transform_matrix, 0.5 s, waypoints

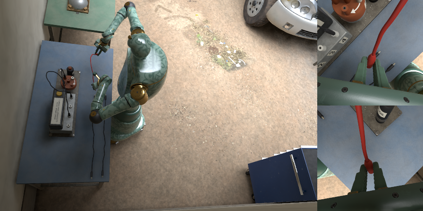R 322 -290 219, 33 20 -92, 85 -49 20, 14. L 319 34 221, 33 -20 -93, -83 -53 -18, 14. Base. Camera 312 930 1924, -26 -40 -88, -96 5 26
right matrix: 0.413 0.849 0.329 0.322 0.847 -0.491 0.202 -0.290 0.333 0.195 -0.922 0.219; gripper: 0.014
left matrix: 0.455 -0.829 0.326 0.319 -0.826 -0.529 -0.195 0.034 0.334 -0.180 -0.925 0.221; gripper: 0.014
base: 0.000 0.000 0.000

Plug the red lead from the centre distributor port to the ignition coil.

right matrix: 0.434 0.810 0.395 0.335 0.775 -0.559 0.296 -0.277 0.460 0.177 -0.870 0.230; gripper: 0.000
left matrix: 0.481 -0.781 0.398 0.331 -0.745 -0.604 -0.283 0.030 0.461 -0.161 -0.872 0.232; gripper: 0.000
